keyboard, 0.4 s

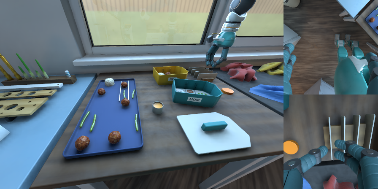R 381 162 510, -1 100 6, -11 -6 99, 11, tips 0 -14 145, 12 15 146, -12 14 146. L -303 -159 -126, 0 100 0, 70 0 72, 126, tips 0 75 145, 12 -74 147, -12 -74 147. Base. Head -46 36. Camera 265, 0 58 81, 100 0 0

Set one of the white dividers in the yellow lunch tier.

R> a1 f17 w2 z2 thumb 0 -1 1 index 0 0 1 middle 0 2 1
